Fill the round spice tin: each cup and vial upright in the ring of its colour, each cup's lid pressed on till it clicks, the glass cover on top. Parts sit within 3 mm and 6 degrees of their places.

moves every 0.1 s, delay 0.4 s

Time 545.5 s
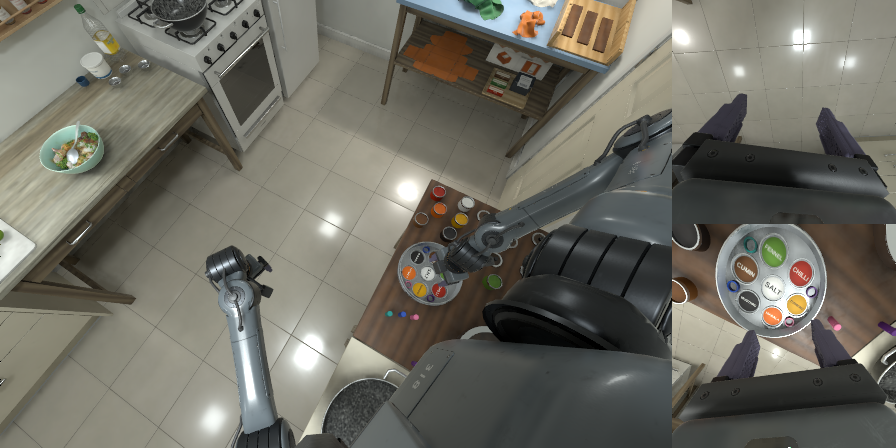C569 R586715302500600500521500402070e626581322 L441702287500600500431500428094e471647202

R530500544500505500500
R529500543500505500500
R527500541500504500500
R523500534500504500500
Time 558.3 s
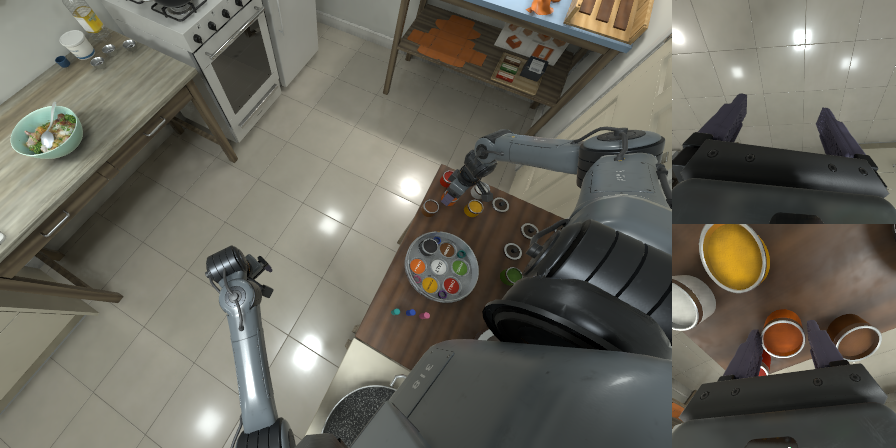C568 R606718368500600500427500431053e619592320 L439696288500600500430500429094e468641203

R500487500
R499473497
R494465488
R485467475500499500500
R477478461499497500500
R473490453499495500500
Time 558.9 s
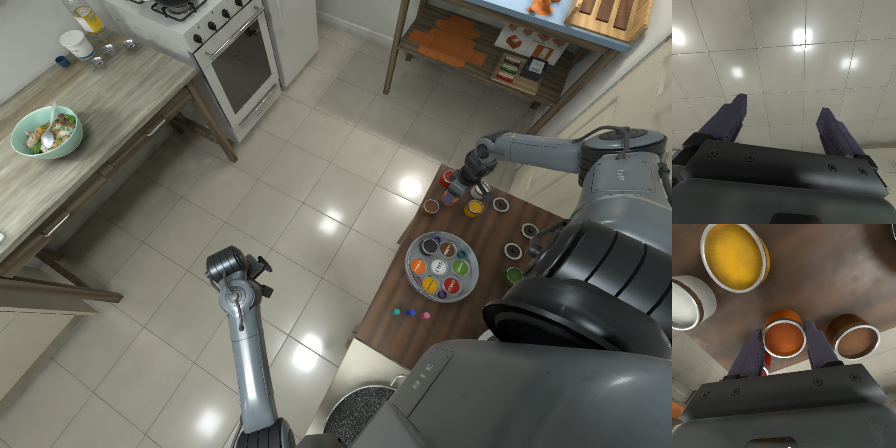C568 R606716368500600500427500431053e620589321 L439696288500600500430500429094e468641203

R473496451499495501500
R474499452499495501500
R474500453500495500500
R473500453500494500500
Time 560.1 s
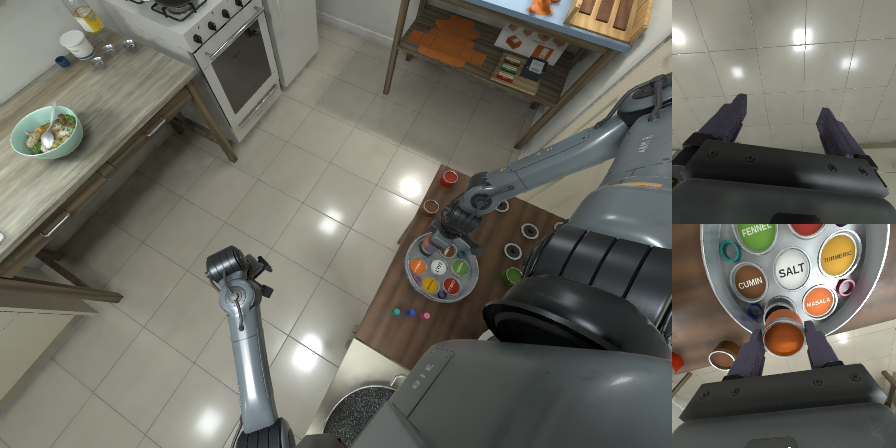C568 R575702314500600500442500419053e623574323 L439696288500600500430500429094e468641203

hold
hold
R500509500
R501518499
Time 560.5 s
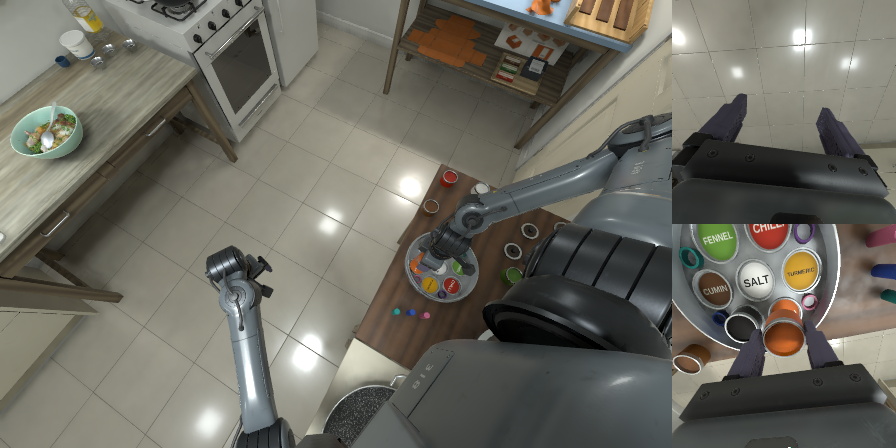C568 R570704304500600500447500415053e626582318 L439696288500600500430500429094e468641203

R500519498
R500516500
R500512501
R500509500
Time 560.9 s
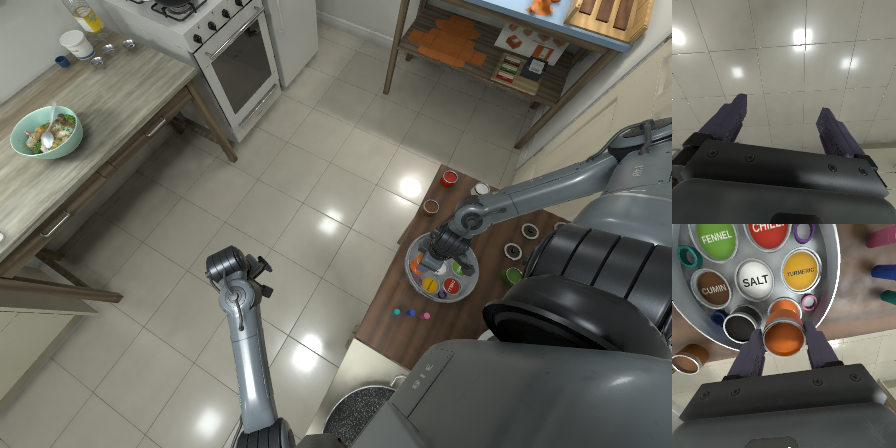C568 R570705305500600500447500415053e626584317 L439695289500600500430500429094e468641203

R501508500
R500508500
R500507500
R500505500
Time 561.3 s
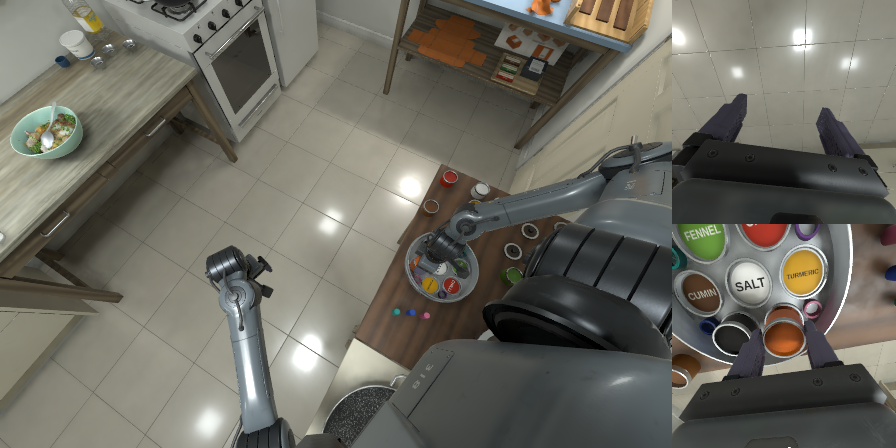C568 R570713304500600500447500415053e627592311 L439695288500600500430500429094e468641203

R500502500
hold
hold
R500501500500500500510
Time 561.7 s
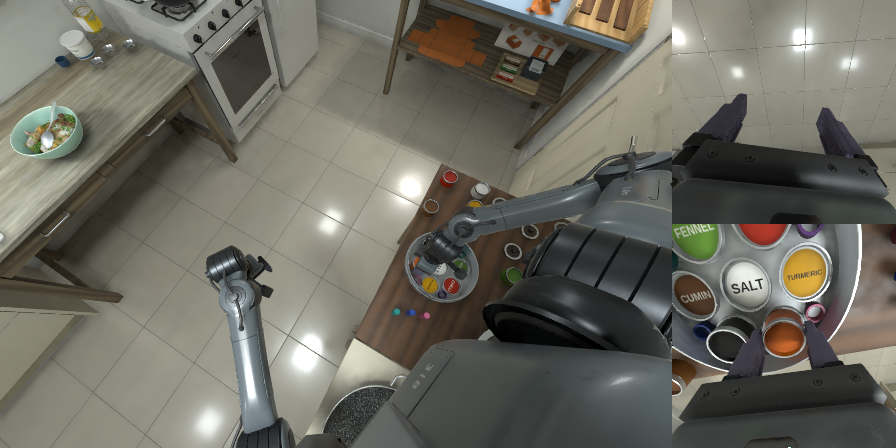C568 R570716304500600500447500415053e627594310 L439695288500600500430500429094e468641203

R500501500500500500508
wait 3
R500500500
R500497500
R500487500
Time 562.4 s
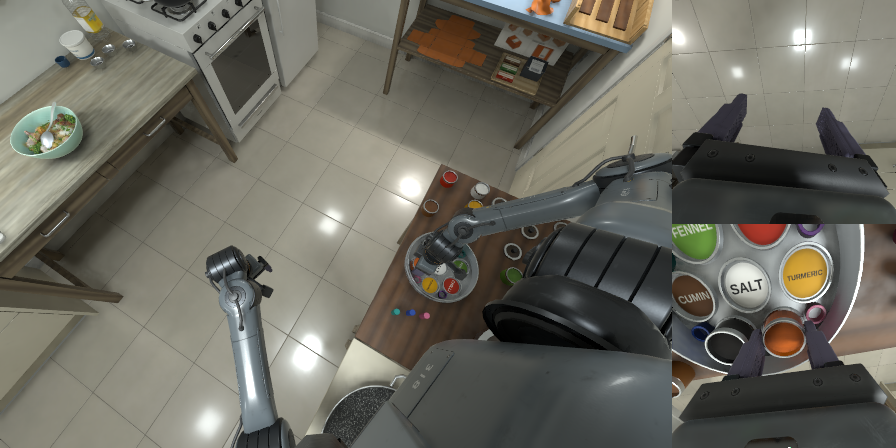C568 R570716304500600500447500415053e627594310 L439696288500600500430500429094e468641203

R501476502
R507469508
R514468516500500500509
R523479525
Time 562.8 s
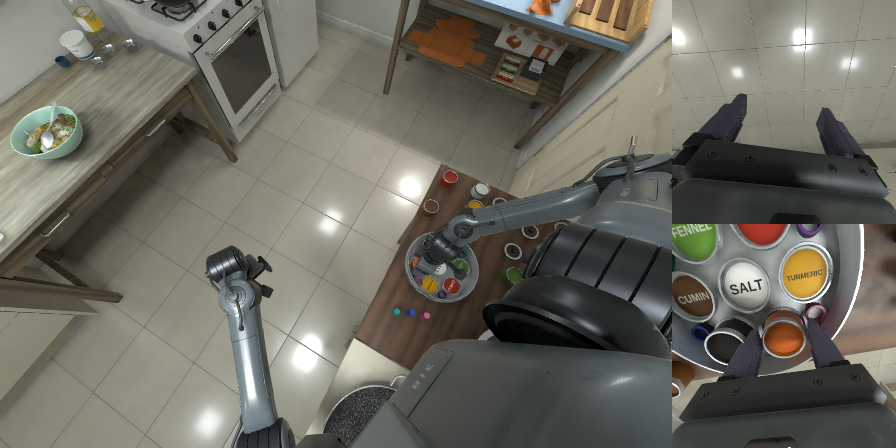C568 R570716304500600500447500415061e627594310 L439695288500600500430500429094e468641203

R530492533
R535499537
R535500538
R535500538
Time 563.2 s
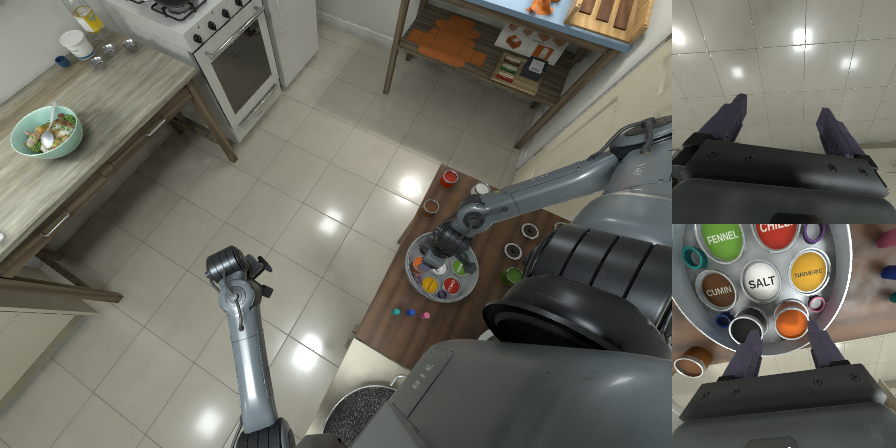C568 R573704308500600500447500415061e625579320 L439696288500600500430500429094e468641203

R535500538
R535500538
R535500538
R535500537
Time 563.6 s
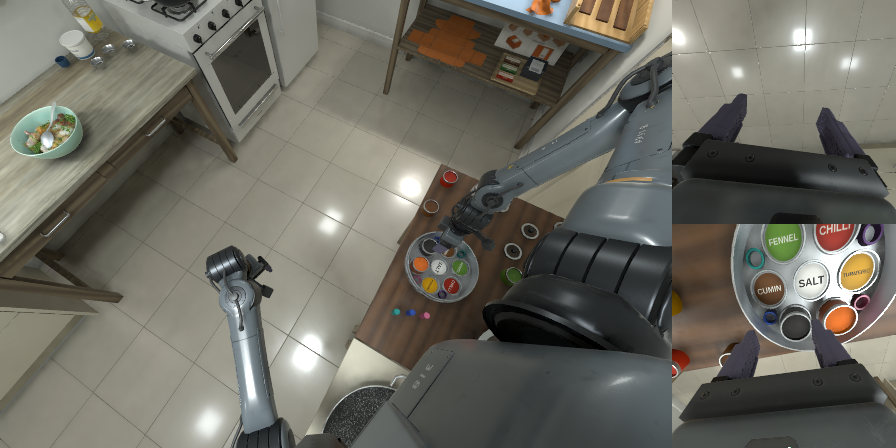C568 R587702323500600500447500415070e616562331 L439695289500600500430500429094e468641203

R535500537
R534500538e503507499
R535500538e506510497
R535500538e510516492
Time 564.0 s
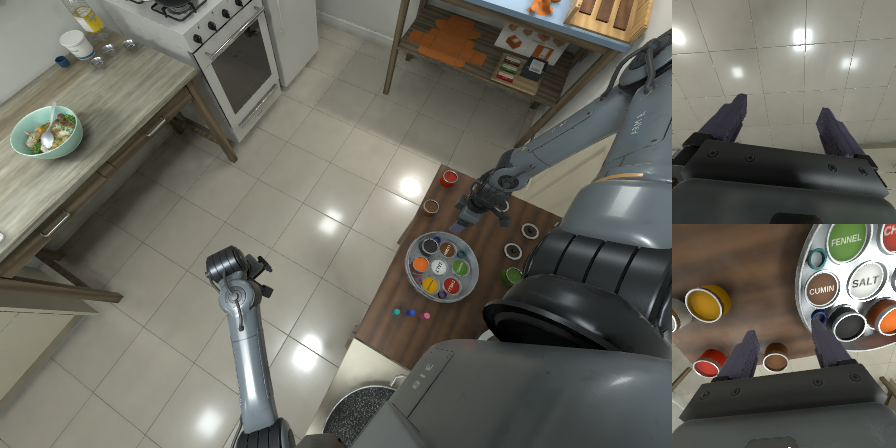C568 R605702342500600500447500415070e613557333 L439695288500600500430500429094e468641203

R534500537e516522486
R532502535e520532480
R530504532501500500500
R522512522
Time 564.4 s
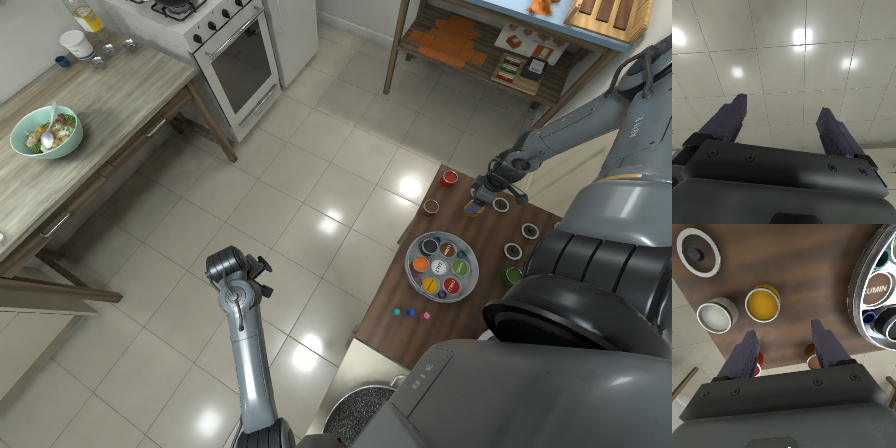C568 R620702358500600500447500415070e616562331 L439695289500600500430500429094e468641203

R512519512
R503517505
hold
R501501502500500499500
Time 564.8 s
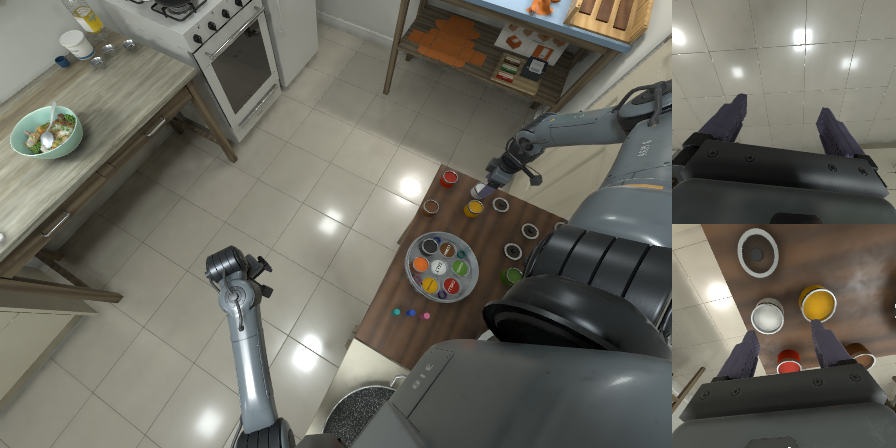C568 R634703373500600500447500415070e623579322 L439695288500600500430500429094e468641203

R501500501
hold
hold
R500507501
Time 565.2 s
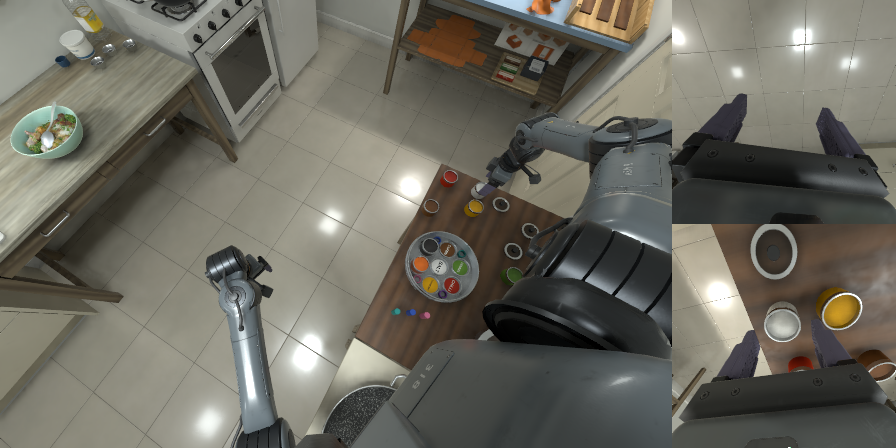C568 R636708375500600500447500415070e621587321 L439695288500600500430500429094e468641203

R500518501
R499522500
R499517500500500500477
R500510501
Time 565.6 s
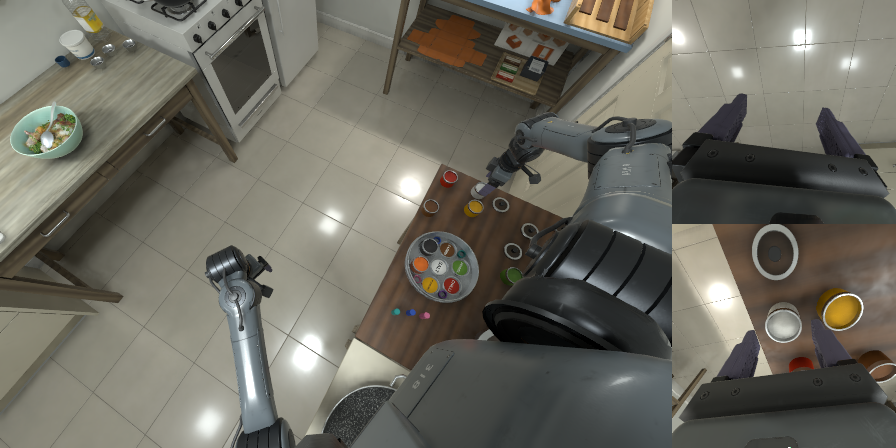C568 R636708375500600500447500415070e620587321 L439695288500600500430500429094e468641203

R501505500
hold
hold
R500500500
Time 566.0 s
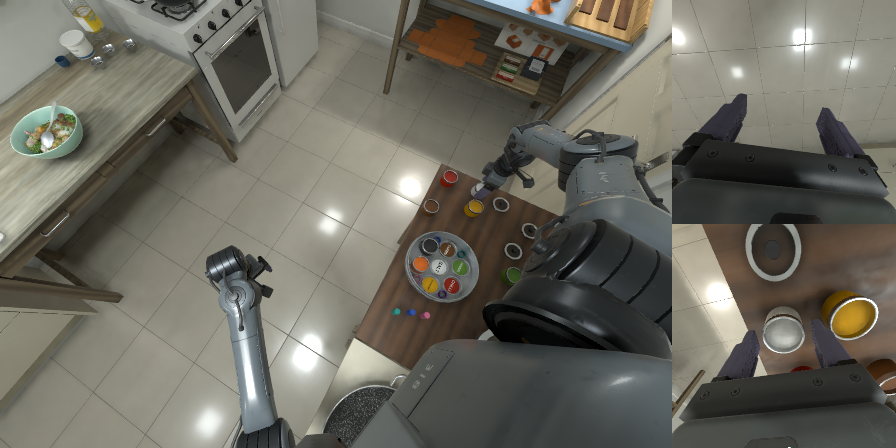C568 R636716375500600500447500415070e613598322 L439695288500600500430500429094e468641203

hold
hold
R500487499
R500475498
R498471495
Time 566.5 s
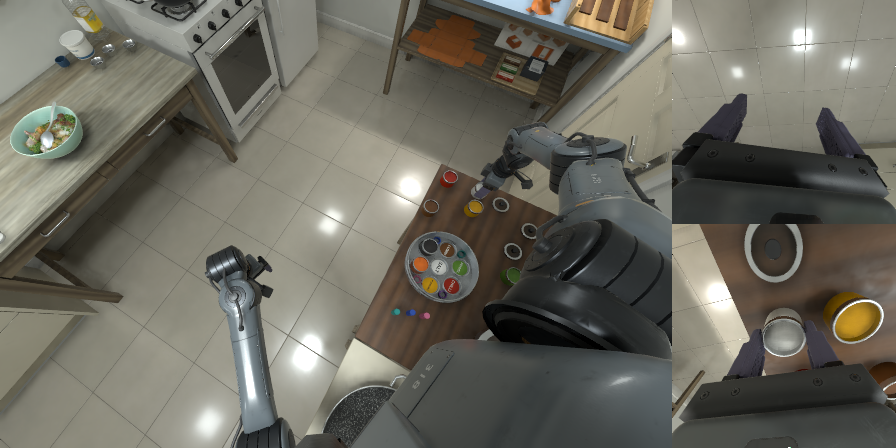C568 R636717375500600500447500415053e613599322 L439695288500600500430500429094e468641203

R491476489e517451504
R487480484e505446513
R484483479e491446521
R477489467e480453524
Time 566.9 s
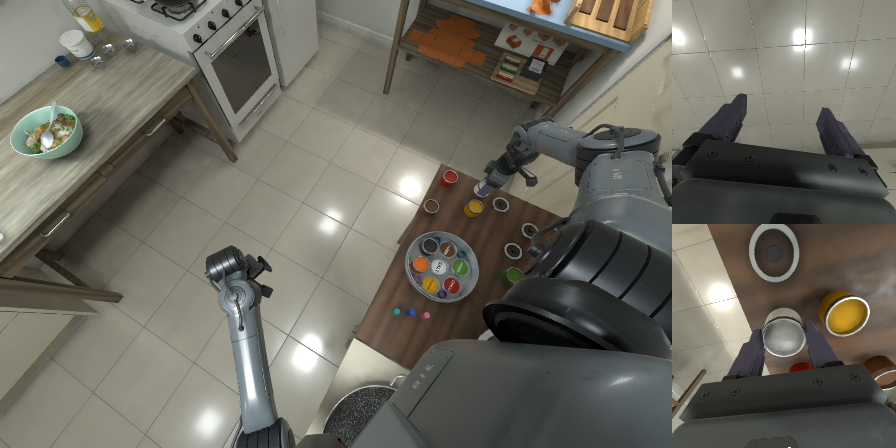C568 R636709374501600500447500415053e621587321 L439695289500600500430500429094e468641203

R471493456e477462521
R469498451
R470499453
R470500454
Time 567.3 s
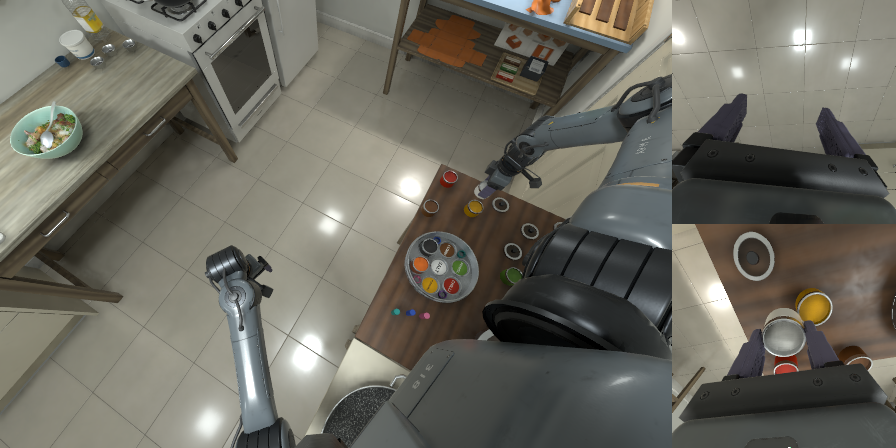C568 R628702364500600500447501415053e619564329 L439695289500600500430500429094e467641203

R469500455
R470500455
R470500455
R470500454
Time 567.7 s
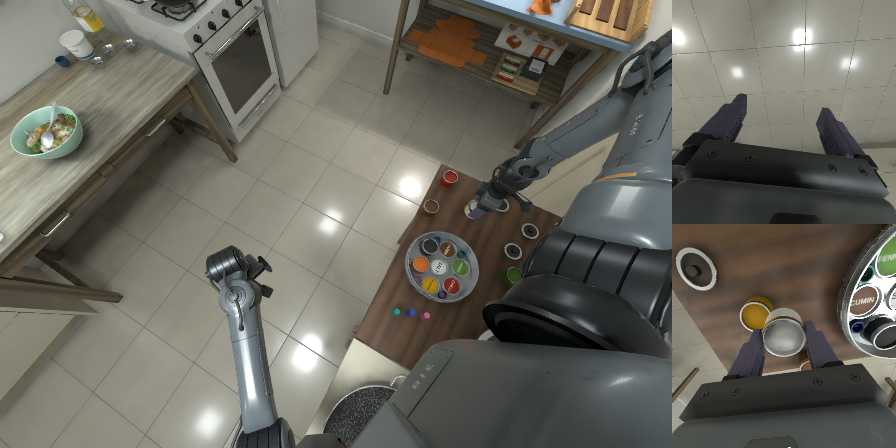C568 R615701343500600500447500415053e613556333 L439695288500600500430500429094e468641203

R469500454
R470501455
R474503460
R479505468
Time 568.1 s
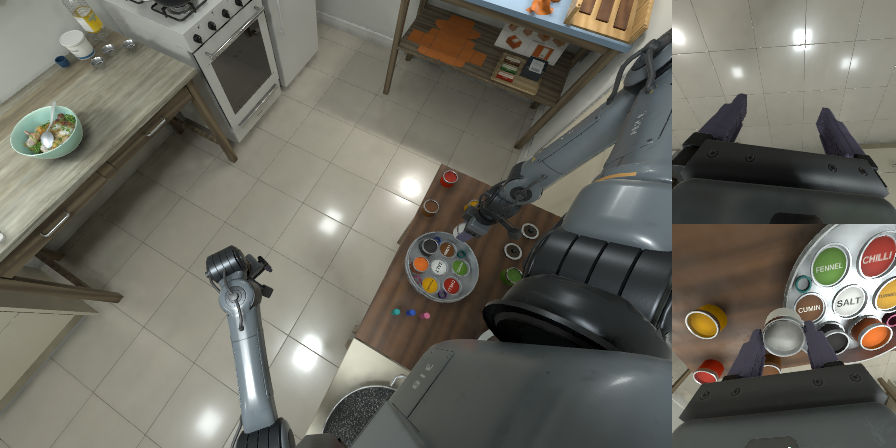C568 R603701326500600500447500415053e614556333 L439695288500600500430500429094e467641203

R485505479
R493503490
hold
hold
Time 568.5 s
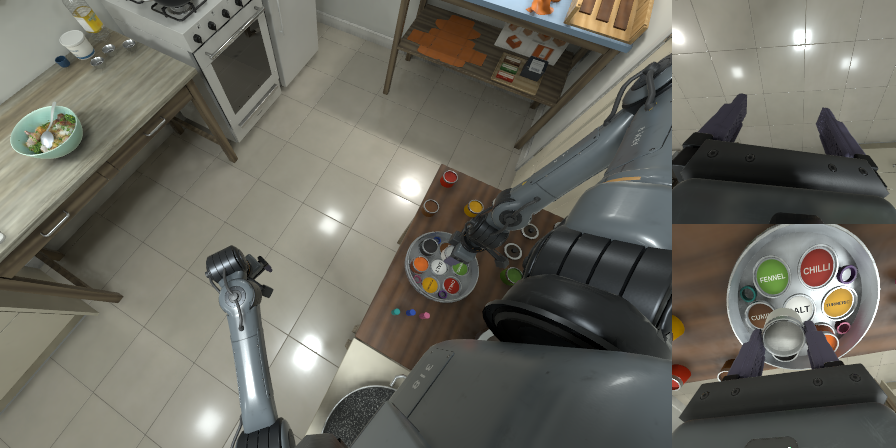C568 R590702307500600500447500415053e618563329 L439695288500600500430500429094e468641203

hold
R500509500
R500518500
R500519499
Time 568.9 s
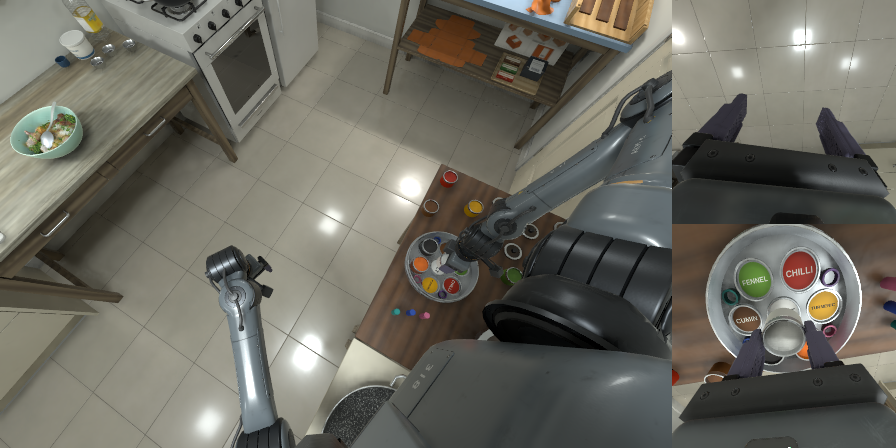C568 R587703303500600500447500415053e621567326 L439695288500600500430500429094e468641203

R500515501
R500511501e507513489
R500509500
R501509499
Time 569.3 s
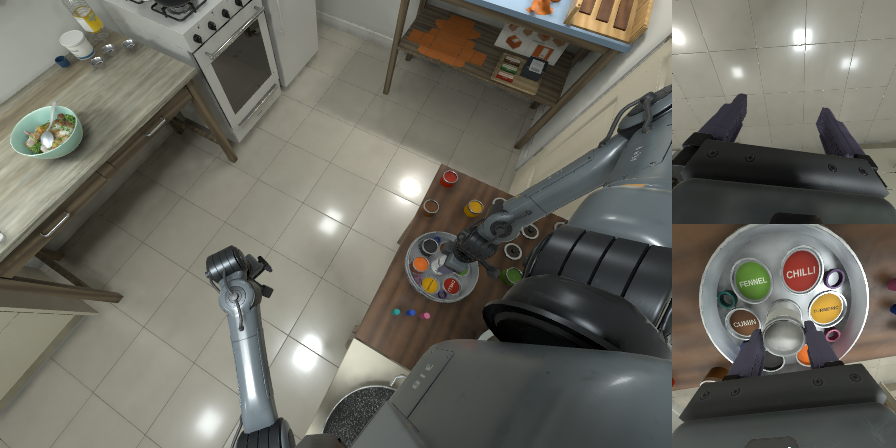C568 R588708303500600500447500415053e623572324 L439695288500600500430500429094e468641203

R500509501
R500507500
R500504500
R500502500
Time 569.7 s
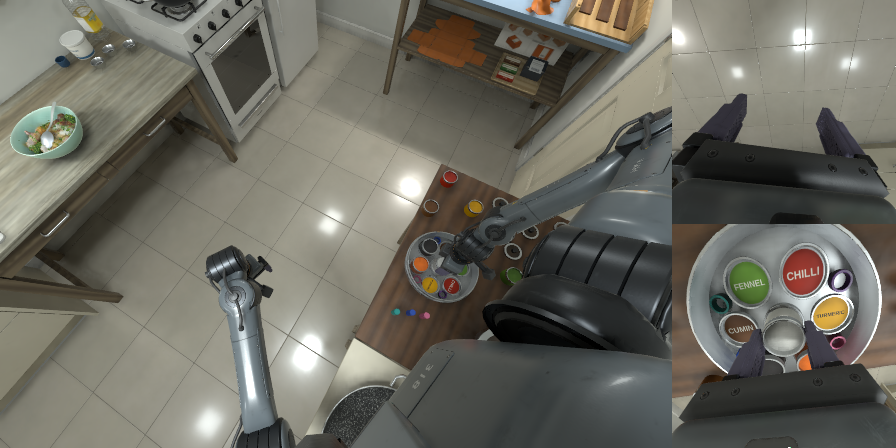C568 R588714304500600500447500415053e626579318 L439696288500600500430500429094e468641203

hold
hold
R500500500500500500510
R500500500500500500508
